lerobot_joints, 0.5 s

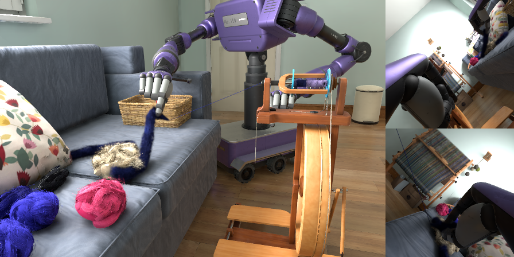R joints 88 -18 -96 44 -143 7 -146, 904 487 613, 38 46 -80, 30 76 58, 0, tips 22 65 217, 29 100 219, 11 79 110, -18 76 98, -39 73 89. L joints -52 14 -3 135 -101 -50 106, 337 550 490, 55 51 -66, -62 -28 -73, 0, tips 37 -77 140, 30 -81 217, 11 -77 130, -18 -70 116, -39 -68 105. Torso joints 181. Camera 1267 1570 885, -41 -86 -29, -90 44 -4
{"right_j1.pos": 87.9, "right_j2.pos": -18.0, "right_j3.pos": -95.7, "right_j4.pos": 44.1, "right_j5.pos": -143.4, "right_j6.pos": 6.7, "right_j7.pos": -146.2, "right_grip.pos": 0, "right_thumb_x.pos": 22.5, "right_thumb_y.pos": 65.2, "right_thumb_z.pos": 216.8, "right_index_x.pos": 28.7, "right_index_y.pos": 100.4, "right_index_z.pos": 218.9, "right_middle_x.pos": 11.3, "right_middle_y.pos": 78.8, "right_middle_z.pos": 109.8, "right_ring_x.pos": -17.8, "right_ring_y.pos": 75.6, "right_ring_z.pos": 98.0, "right_little_x.pos": -38.8, "right_little_y.pos": 73.1, "right_little_z.pos": 88.6, "left_j1.pos": -52.1, "left_j2.pos": 13.9, "left_j3.pos": -3.4, "left_j4.pos": 135.4, "left_j5.pos": -100.9, "left_j6.pos": -49.8, "left_j7.pos": 106.3, "left_grip.pos": 0, "left_thumb_x.pos": 36.9, "left_thumb_y.pos": -76.7, "left_thumb_z.pos": 140.5, "left_index_x.pos": 30.5, "left_index_y.pos": -81.2, "left_index_z.pos": 217.1, "left_middle_x.pos": 10.9, "left_middle_y.pos": -76.5, "left_middle_z.pos": 130.3, "left_ring_x.pos": -17.7, "left_ring_y.pos": -70.4, "left_ring_z.pos": 115.8, "left_little_x.pos": -39.0, "left_little_y.pos": -67.9, "left_little_z.pos": 104.7, "t1.pos": 181.2}

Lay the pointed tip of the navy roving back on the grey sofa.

{"right_j1.pos": 87.7, "right_j2.pos": -17.9, "right_j3.pos": -95.2, "right_j4.pos": 44.2, "right_j5.pos": -143.8, "right_j6.pos": 6.9, "right_j7.pos": -146.3, "right_grip.pos": 0, "right_thumb_x.pos": 27.8, "right_thumb_y.pos": 78.5, "right_thumb_z.pos": 212.8, "right_index_x.pos": 30.3, "right_index_y.pos": 87.0, "right_index_z.pos": 214.3, "right_middle_x.pos": 11.2, "right_middle_y.pos": 78.8, "right_middle_z.pos": 109.6, "right_ring_x.pos": -18.4, "right_ring_y.pos": 75.4, "right_ring_z.pos": 98.1, "right_little_x.pos": -37.5, "right_little_y.pos": 72.3, "right_little_z.pos": 89.1, "left_j1.pos": -52.4, "left_j2.pos": 14.1, "left_j3.pos": -3.6, "left_j4.pos": 135.7, "left_j5.pos": -102.4, "left_j6.pos": -50.6, "left_j7.pos": 107.4, "left_grip.pos": 0, "left_thumb_x.pos": 36.4, "left_thumb_y.pos": -76.8, "left_thumb_z.pos": 140.1, "left_index_x.pos": 30.5, "left_index_y.pos": -83.7, "left_index_z.pos": 217.5, "left_middle_x.pos": 10.9, "left_middle_y.pos": -76.7, "left_middle_z.pos": 129.8, "left_ring_x.pos": -17.9, "left_ring_y.pos": -70.4, "left_ring_z.pos": 115.4, "left_little_x.pos": -38.6, "left_little_y.pos": -68.3, "left_little_z.pos": 104.5, "t1.pos": 181.1}
